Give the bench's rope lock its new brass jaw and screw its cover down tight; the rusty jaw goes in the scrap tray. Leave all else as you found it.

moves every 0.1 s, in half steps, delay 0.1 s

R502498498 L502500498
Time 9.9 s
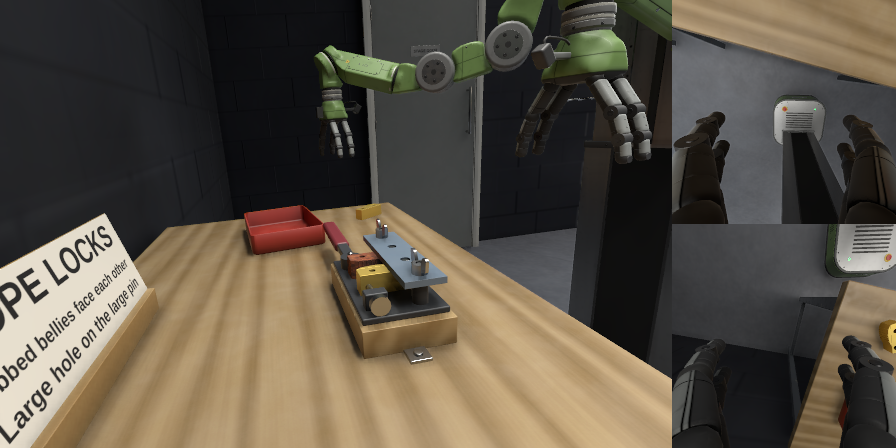C516 R494524533500600500540500408126t518426647i518574647m482574647r482426647e564476504 L581517379500600500461500592126t518574647i518426647m482426647r482574647e652480393

B502503498
B508510494
B516521489
R501496492 B524531484
B531540479
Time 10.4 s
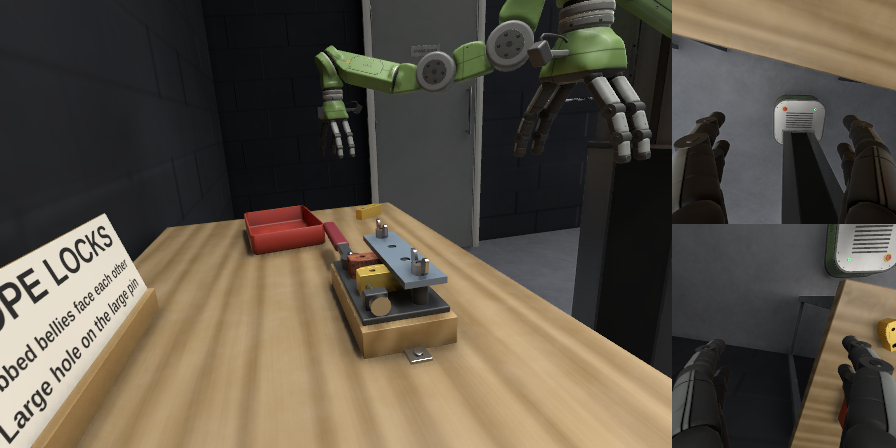C516 R495524530500600499537499407126t518426647i518574647m482574647r482426647e564476497 L577517373500600499463501593126t518574647i518426647m482426647r482574647e648480384

B537546475
B540550473
B541551472
B540550472
B538548474
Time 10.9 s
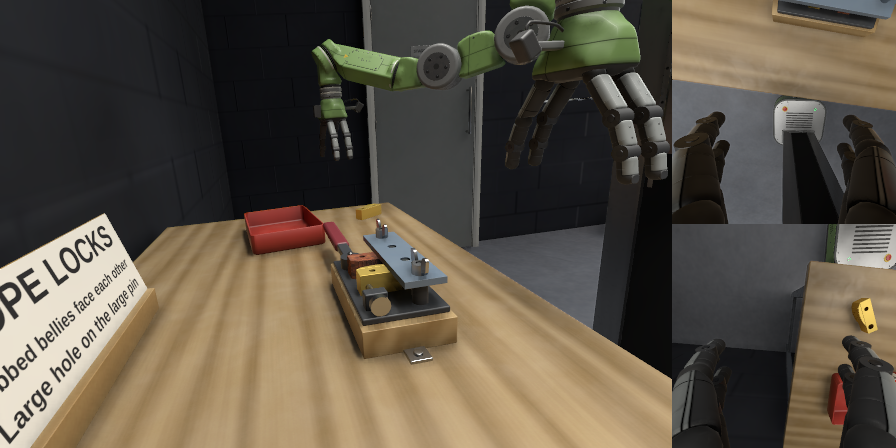C516 R494524511500600500528500404126t518426647i518574647m482574647r482426647e560476474 L560518347500600500472500596126t518574647i518426647m482426647r482574647e633480353

B534543477
B528535480
B521527485
B513517491
L506496508
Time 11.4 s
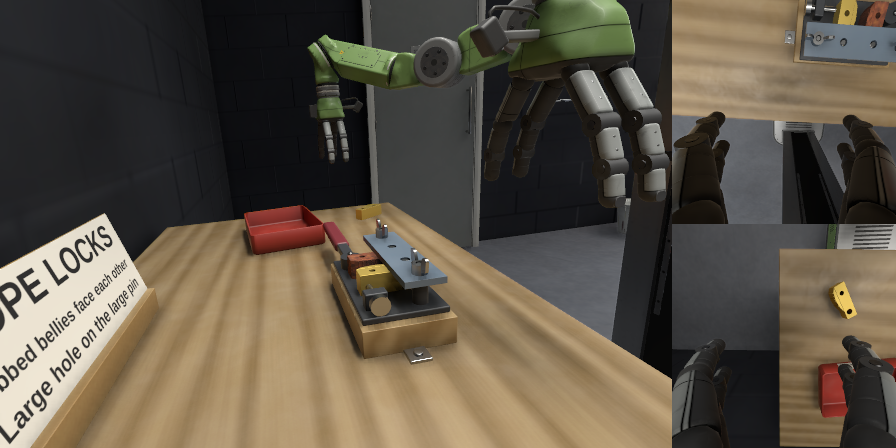C516 R492524500500600500522500402126t518426647i518574647m482574647r482426647e556476460 L548518332500600500478500598126t518574647i518426647m482426647r482574647e622480335

hold
hold
hold
hold
hold
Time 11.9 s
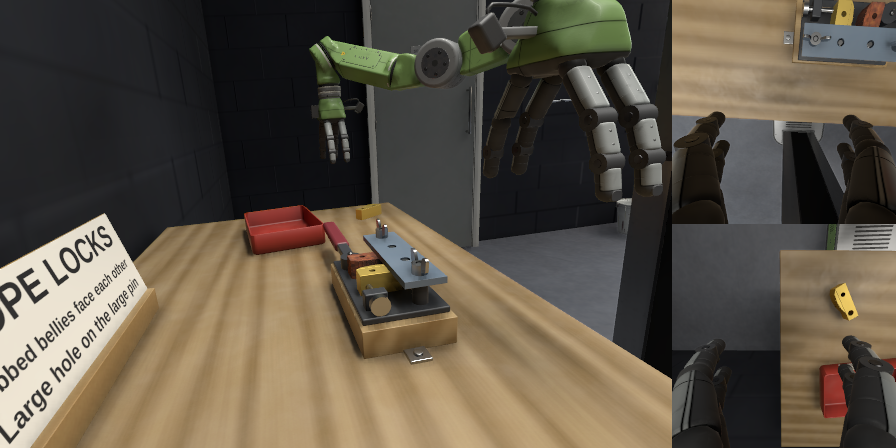C516 R493524502500600500521500402126t518426647i518574647m482574647r482426647e556476459 L549517334500600499479501598126t518574647i518426647m482426647r482574647e621480333

hold
hold
hold
R504498500 L502498502t500499500i500501500m500501500r500499500
R506498488t500506500i500494500m500494500r500506500 L494502502500502500500t500494500i500506500m500506500r500494500
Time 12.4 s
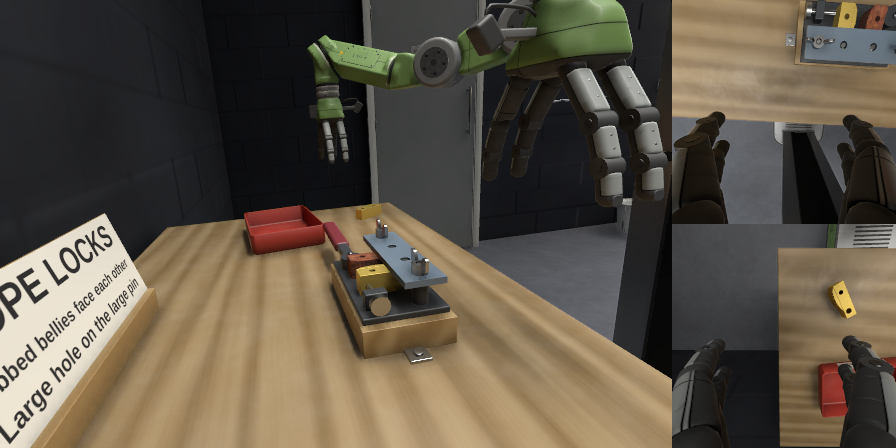C516 R493524501500600500521500402126t518426647i518574647m482574647r482426647e556476459 L548517333500600500479500598126t518574647i518426647m482426647r482574647e621480333

R508498468500502500500t500512500i500489500m500489500r500511500 L480508502500506500500t500488500i500512500m500512500r500488500
R512500440500504500500t500511500i500489500m500489500r500511500 L460516504500512502500t500489500i500511500m500511500r500489500
R514500416500506500500t500509499i500490499m500490499r500510499 L442522508500520502500t500491500i500511500m500511500r500489500
R518500402500508500500t500506500i500489500m500489500r500511500 L428526512500528500500t500494500i500511500m500511500r500489500e432504502
R520502396500508500500t500505500i500489500m500489500r500511500 L422526514500532500500t500495500i500511500m500511500r500489500e430494504
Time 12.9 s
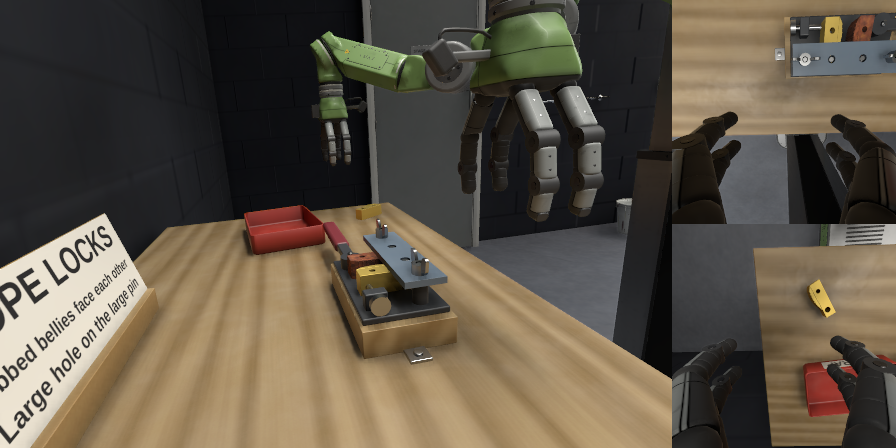C516 R495524488499600500518500402102t518441647i518558647m482558647r482441647e560480452 L538521335500600499490501599101t518559647i518442647m482442647r482558647e613482333

R522504394498510500500t500505500i500488500m500488500r500512500 L426524514502532502500t500495500i500511500m500511500r500489500
R524504394498512498500t500507500i500489500m500489500r500511500 L436522514502526504500t500493500i500511500m500511500r500489500
R522502394498512498500t500508500i500489500m500489500r500511500 L448516512500520504500t500492500i500511500m500511500r500489500
R522500394498512500500t500508500i500488500m500488500r500512500 L458510508500514502500t500492500i500511500m500511500r500489500
R522502392498512500500t500509500i500488500m500488500r500512500 L472506504500508502500t500491500i500511500m500511500r500489500
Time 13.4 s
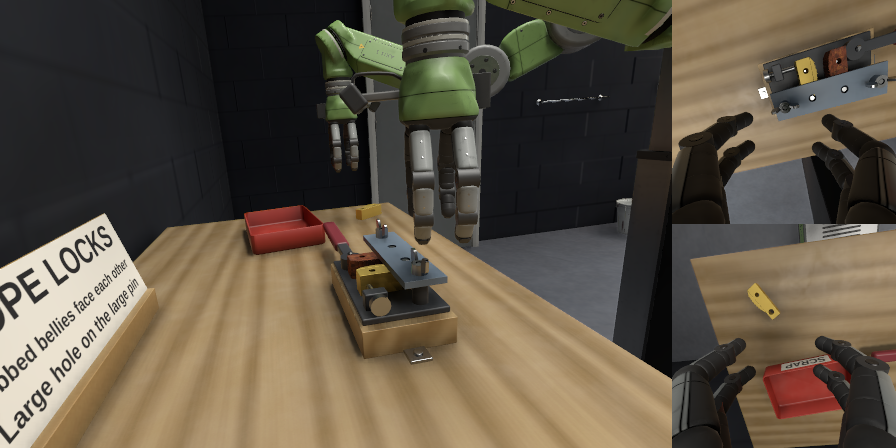C516 R500525458499600500507500400071t518453647i518539647m482539647r482461647e572485437 L519527338501600499514500599071t518547647i518460647m482460647r482540647e594481335

R522504392498514500500t500509500i500495500m500495500r500505500 L486504502t500491500i500505500m500505500r500495500
R522504394498514498500t500509500i500496500m500496500r500504500 L496502500500502502500t500491500i500505500m500505500r500495500
R522504394498514498500t500507500i500499500m500499500r500501500 Lt500493500i500501500m500501500r500499500
R520506394498512500500t500508499i500484497m500484497r500516497 L500498500t500492498i500516496m500516496r500484496
R520506394500512500500t500502500i500499500m500499500r500502500 Lt500498500i500502500m500502500r500498500
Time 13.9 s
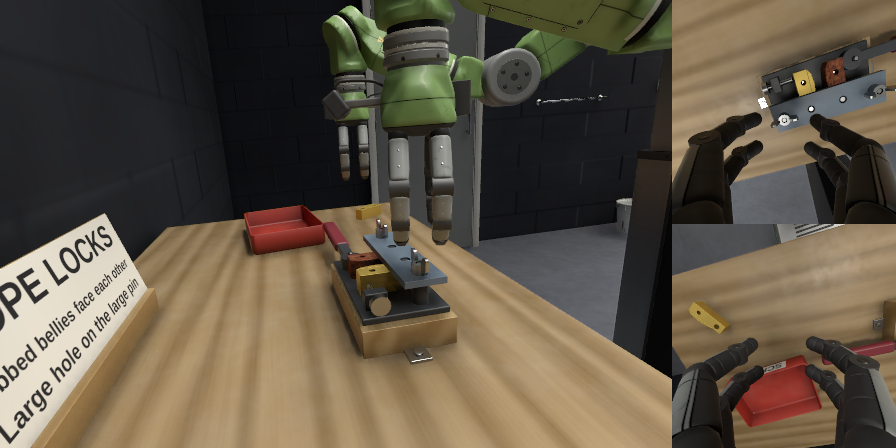C516 R505526430499600500495500400047t518466647i518529646m482529646r482471646e579489430 L517528339500600499516501599047t518534646i518471646m482471646r482529646e593481335

R522508394500512500500t500505499i500496499m500496499r500504499 Lt500495499i500505499m500505499r500495499
R522508396498510500500t500502500i500506501m500506501r500494501 Lt500499500i500494501m500494501r500506501
R520506402498508500500t500501500
R518506410498508500500
R514504424498506500500 Lt500500501
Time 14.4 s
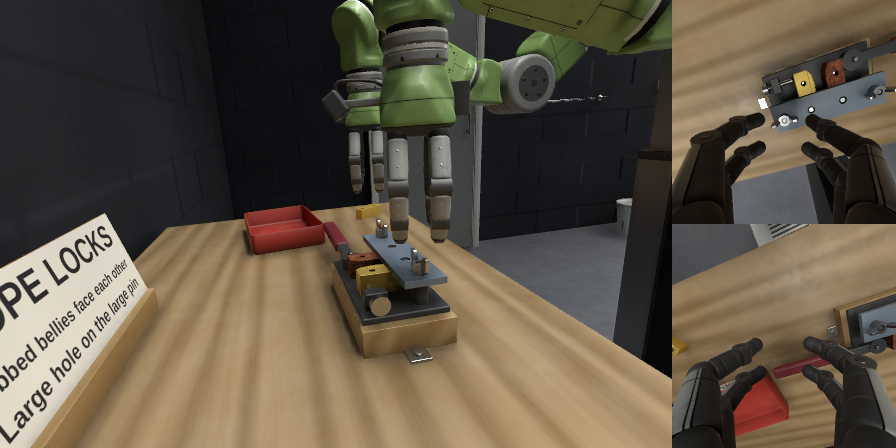C516 R510528403499600501486501401045t518469646i518530647m482530647r482470647e580493424 L517528339500600499516501599046t518531646i518470646m482470646r482530646e592481335

R512504442
R508502462498502500500
R506502478
R504498490
hold
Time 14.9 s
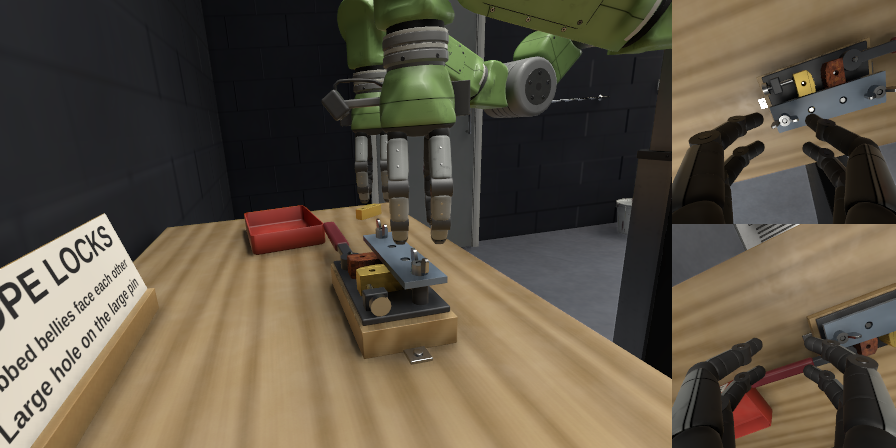C516 R512529394500600500484500401046t518469646i518531647m482531647r482469647e579494421 L517528339500600499516501599046t518531647i518469646m482469646r482531646e592481335

hold
R502500500
hold
hold
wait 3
R504496500 L504498500
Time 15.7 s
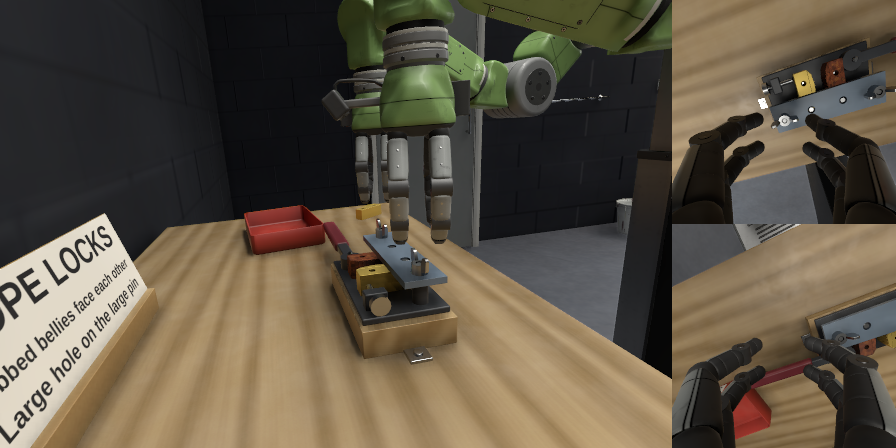C516 R512529394500600500484500401046t518469646i518531647m482531647r482469647e579494421 L517528339500600499516501599046t518531647i518469646m482469646r482531646e592481335

hold
R504498500 L504498500
hold
hold
L502510502
L504522502
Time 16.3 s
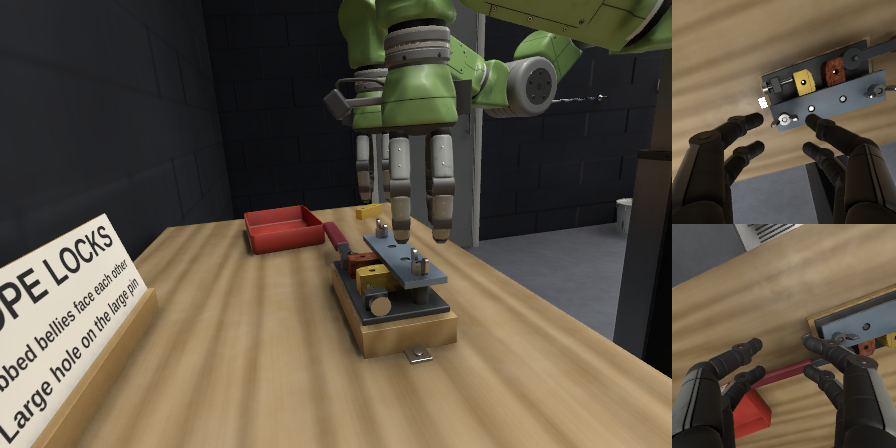C516 R512529394500600500484500401046t518469646i518531647m482531647r482469647e579494421 L517529339500600499516501599046t518531647i518469646m482469646r482531646e593482335

L504536502
L504540500
L502534500
L502522500
hold
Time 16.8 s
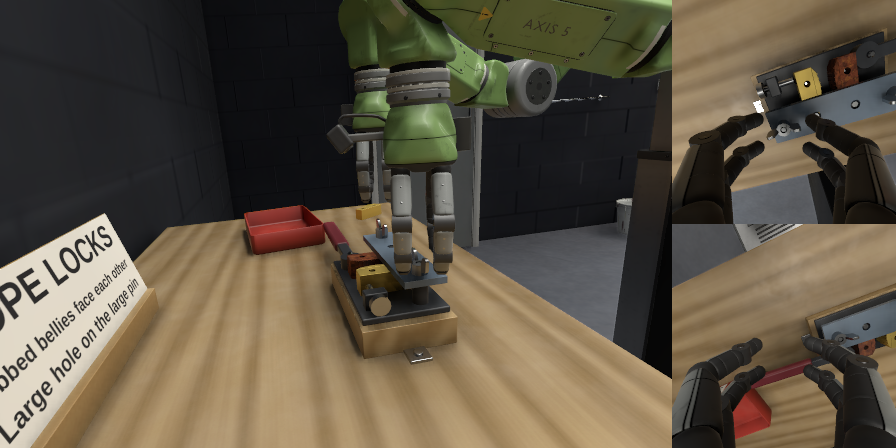C516 R512529394500600500484500401046t518469646i518531647m482531647r482469647e579494421 L517537339500600499516500599046t518531647i518469646m482469646r482531646e594486335

hold
hold
hold
L540496512
L574494528
L566496544
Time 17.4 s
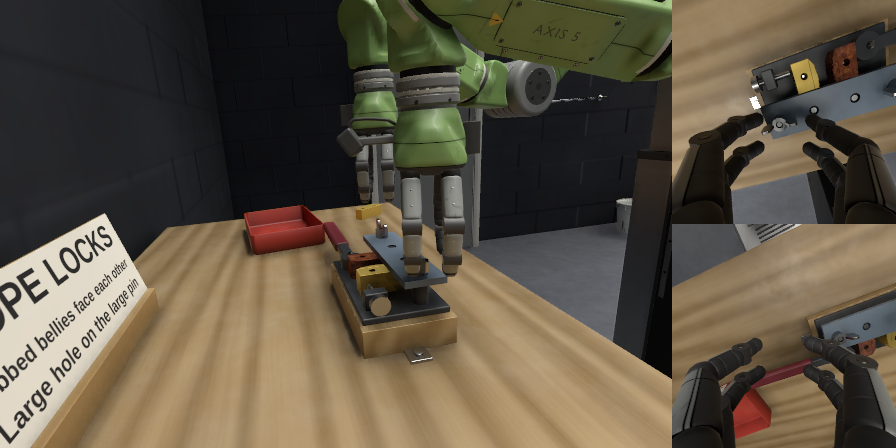C516 R512529393500600500484500401046t518469646i518531647m482531647r482469647e579494421 L524537341500600499516501599048t518531647i518467647m482469646r482531646e601487335

L530498554502500500500
L478498554i500503500
L436498546i500504500
L410498524i500505500
L408498496
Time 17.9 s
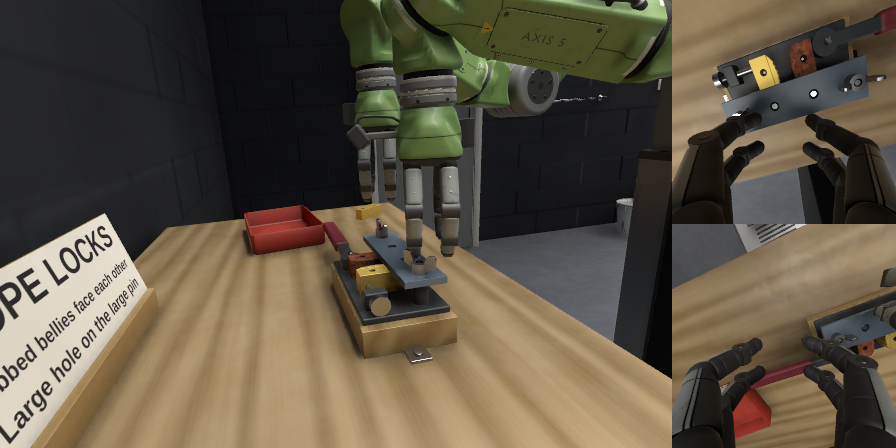C516 R512529394500600500484500401046t518469646i518531647m482531647r482469647e579494421 L517537353500600500516500599046t518531647i518469647m482469646r482531646e592486339

L438500460i500501500
L478498434i500499500
L532500432m500497501
L572498446m500496501
L594500482i500499500m500496501
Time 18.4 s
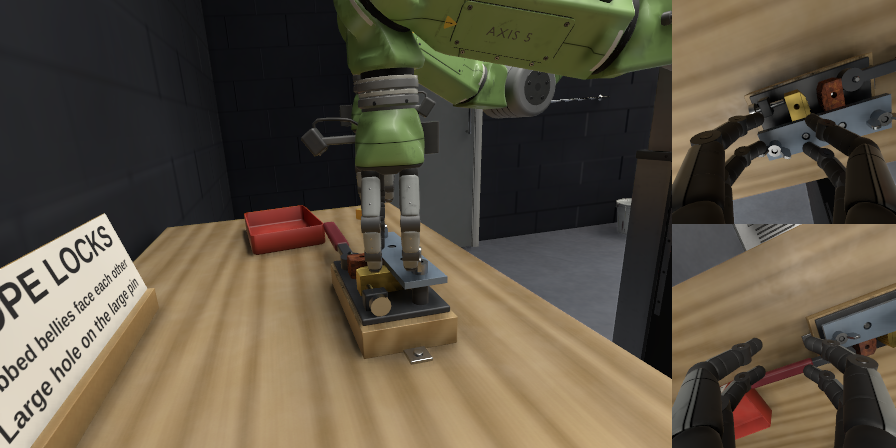C516 R512529394500600500484500401046t518469646i518531647m482531647r482469647e579494422 L515537340500600500516500599046t518531647i518469647m482469647r482531646e592485335

L592498518
L562498546m500501500
L524500558m500501500
L474500556
L436500546i500504500
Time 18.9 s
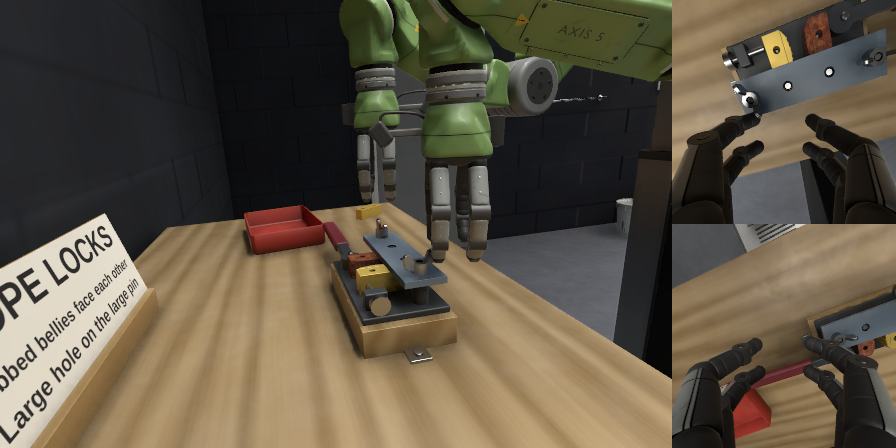C516 R512529393500600500484500401046t518469646i518531647m482531647r482469647e579494421 L526537349500600500516500599049t518531647i518466647m482468647r482531646e601487337

L412498522
L410498496i500503500
L438498460i500501500
L478498434i500499500
L532500432m500497500
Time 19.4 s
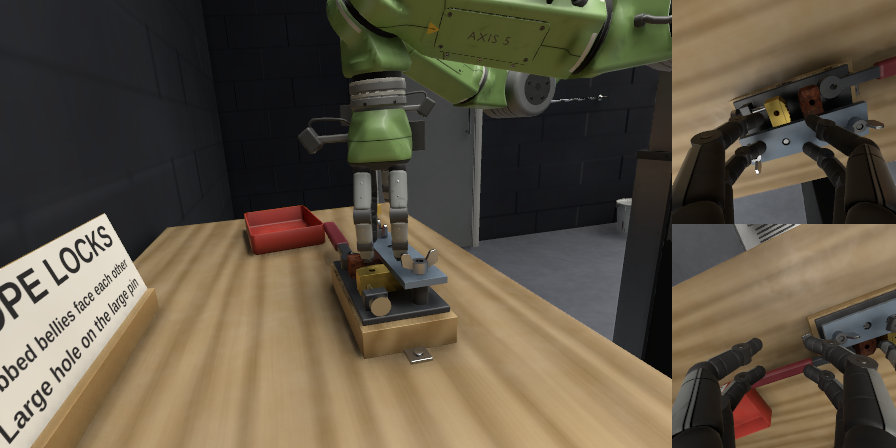C516 R512529394500600500484500401046t518469646i518531647m482531647r482469647e579494421 L509537346500600500516500599046t518531647i518470647m482471646r482531646e585483337

L572498448m500496500
L594498482
L592498518
L564498546m500500501
L524500558m500501500
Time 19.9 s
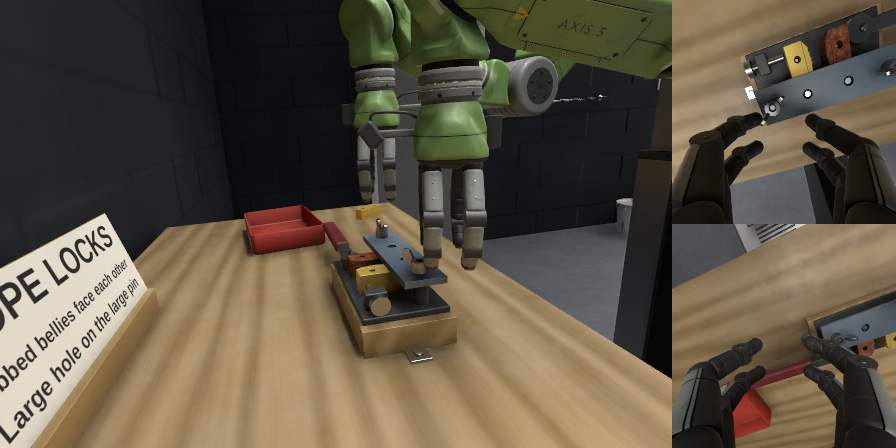C516 R513529393500600500484500401046t518469646i518531647m482531647r482469647e579494421 L528536343499600500516500599049t518531647i518466647m482468647r482531646e604487335

L474500558i500503499
L436500546
L412498522i500505499
L410498496
L440498460i500501500
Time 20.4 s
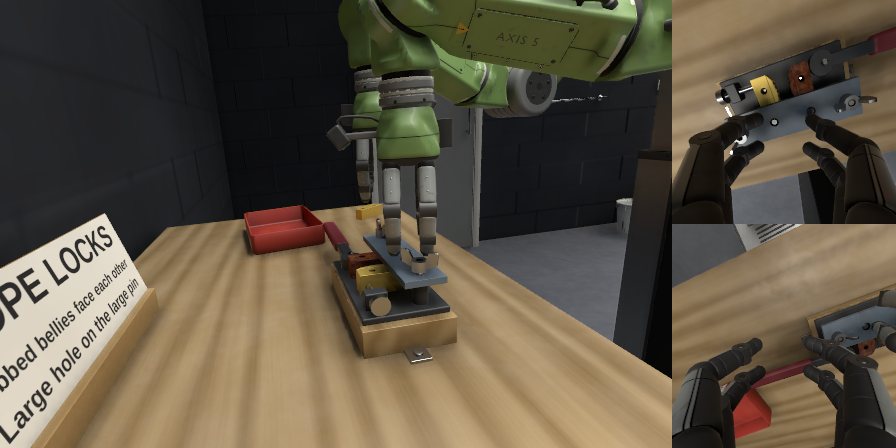C516 R512529394500600500484500401046t518469646i518531647m482531647r482469647e579494421 L512537352501600500516500599045t518531647i518470646m482470646r482531646e588484339

L478498434i500499500
L530500432m500497501
L570498448m500496501
L594498482m500496501
L592498518
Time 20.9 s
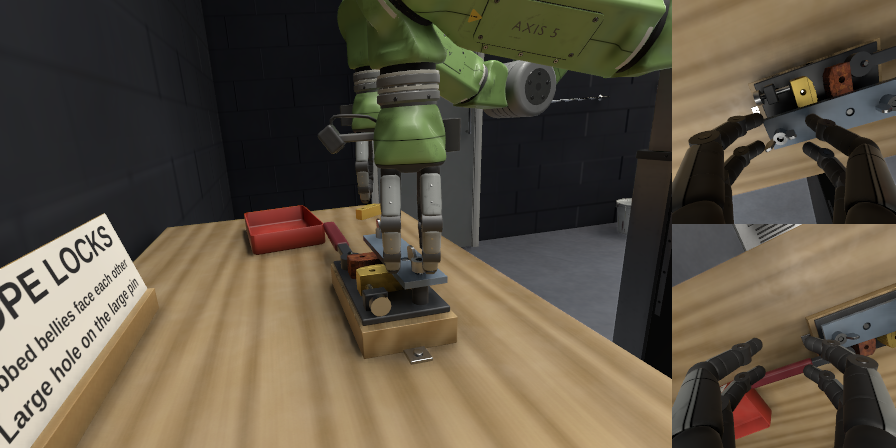C516 R512529393500600500484500401046t518469646i518531647m482531647r482469647e579494421 L520536339499600501516499599046t518531647i518469646m482468647r482531646e597486335

L564498546m500500499
L526500558m500501500
L474500556m500501500
L434500546i500504500
L412498522
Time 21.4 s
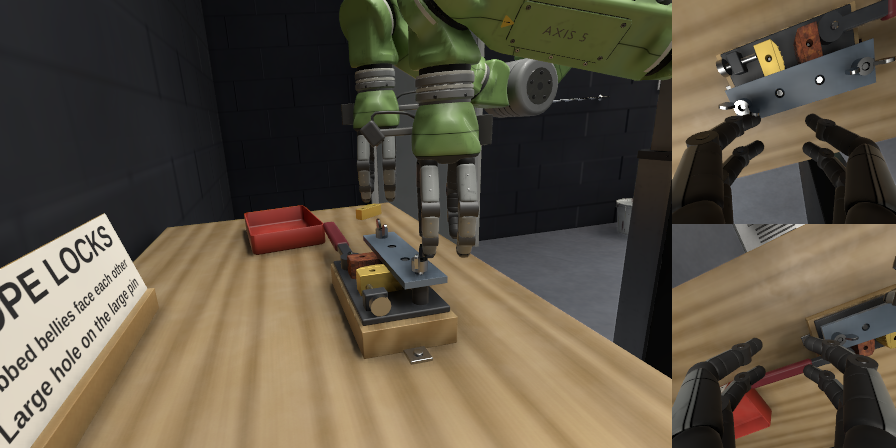C516 R512529393500600500484500401046t518469646i518531647m482531647r482469647e579494421 L522536352500600500516500599048t518531647i518467646m482469647r482531646e597486338

L412498496
L440496462i500500501
L478496436i500499500
L530498432
L564498446
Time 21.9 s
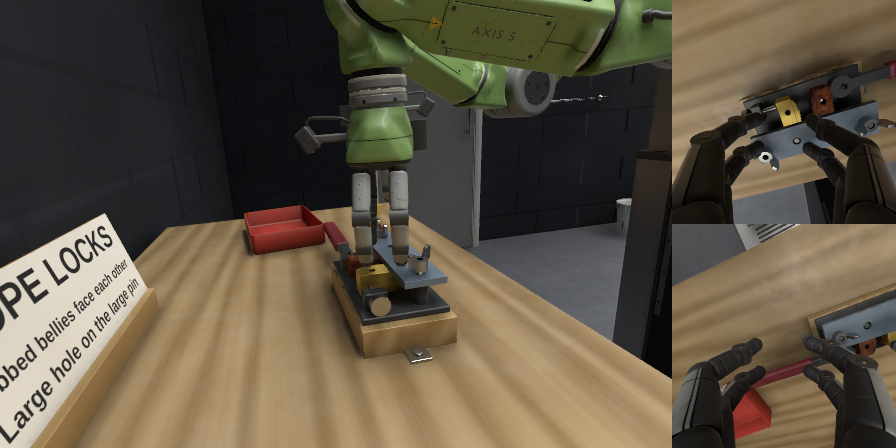C516 R512529394500600500484500401046t518469646i518531647m482531647r482469647e579494421 L511536342500600501516499599046t518531647i518469647m482469647r482531646e588484336

L554500470
L522498490
L502500500
hold
hold
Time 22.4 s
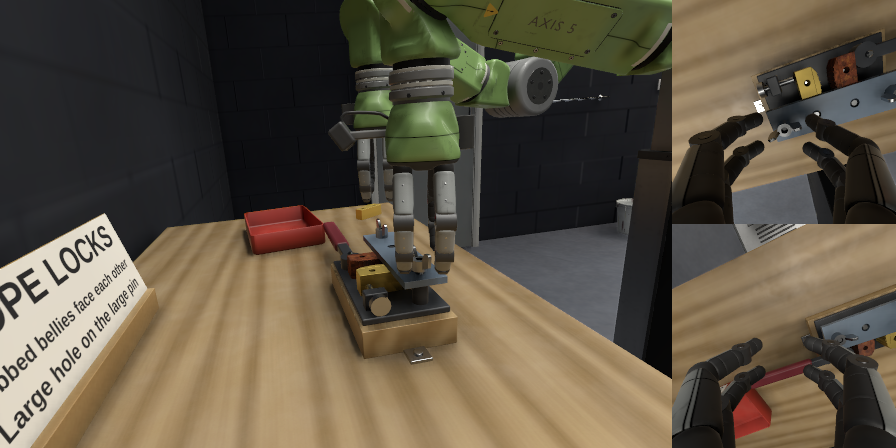C516 R512529394500600500484500401046t518469646i518531647m482531647r482469647e579494421 L518536338500600500516500599047t518531647i518469646m482469647r482531646e594485335

hold
L544496514
L576496526
L566498524
L526498514
